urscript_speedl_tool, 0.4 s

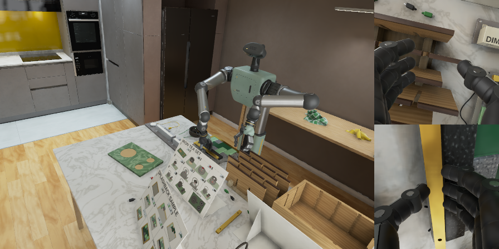R 220 1026 1529, 24 95 19, 74 -31 59, 13, tips 0 -17 145, 23 14 146, 0 14 147, -23 14 146. L 399 819 1268, -29 89 -36, -72 4 69, 51, tips 0 35 145, 23 -34 147, 0 -33 147, -23 -34 147. Base. Camera 1080, 3 47 88, 100 -7 0

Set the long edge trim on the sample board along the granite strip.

speedl(in_tool([-0.001, 0.000, 0.001, -0.09, 0.01, 0.00]), a=5) # right
rq_move(255) # right
set_thumb([0.000, 0.000, 0.000]) # right
set_index([0.000, 0.000, 0.000]) # right
set_middle([0.000, 0.000, 0.000]) # right
set_ring([0.000, 0.000, 0.000]) # right
speedl(in_tool([0.000, 0.000, 0.000, 0.00, 0.00, 0.00]), a=5) # left
rq_move(151) # left
set_thumb([0.000, 0.000, 0.000]) # left
set_index([0.000, 0.000, 0.000]) # left
set_middle([0.000, 0.000, 0.000]) # left
set_ring([0.000, 0.000, 0.000]) # left
set_base([0.000, 0.000, 0.000])
